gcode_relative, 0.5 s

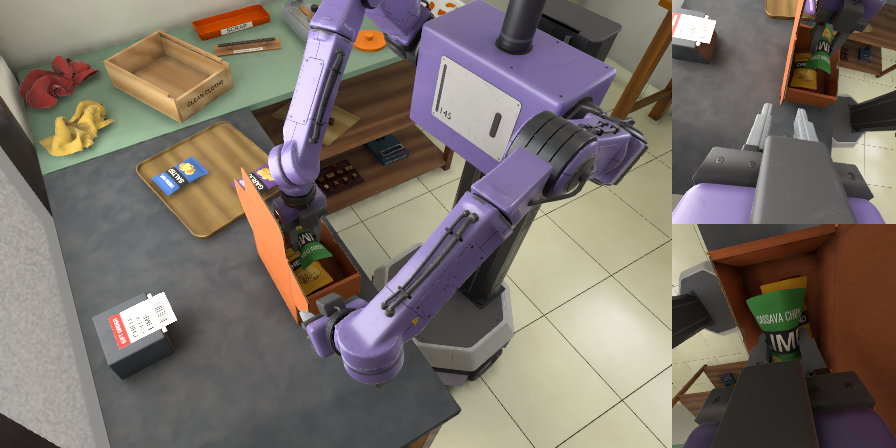R 503 -72 121, 2 7 -100, 99 -15 0, 41. L 610 127 211, -9 -69 -72, -99 13 0, 34. Base. Camera 821 450 934, -38 -49 -78, -79 61 0

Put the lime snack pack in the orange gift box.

T1 G91 G1 X6.2 Y7.2 Z-53.8 A0.0 B0.2 C0.1 S94.0
